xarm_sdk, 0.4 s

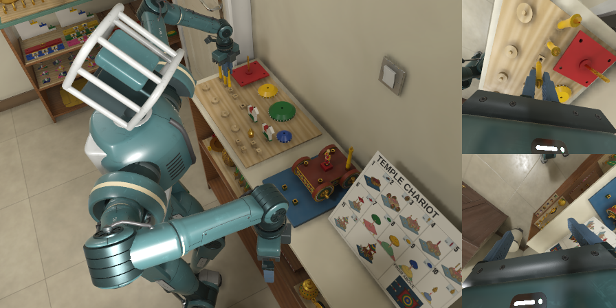R 392 -277 345, 0 0 -100, 0 100 0, 110. L 159 656 123, 0 0 -100, 67 75 0, 14. Base. Camera 432 -731 1238, -14 64 -76, 99 11 -9
right.set_servo_cartesian([392.0, -276.9, 345.0, 180.0, 0.0, 180.0])
right.set_gripper_position(850)
left.set_servo_cartesian([159.3, 655.8, 122.8, -180.0, -0.3, 138.2])
left.set_gripper_position(108)
base.move(0.0, 0.0, 0.0)

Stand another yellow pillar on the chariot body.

right.set_servo_cartesian([392.2, -276.7, 344.9, 180.0, 0.0, 180.0])
left.set_servo_cartesian([184.8, 579.0, 138.3, -177.0, 2.7, 132.1])
left.set_gripper_position(61)
base.move(0.1, 0.1, 0.0)
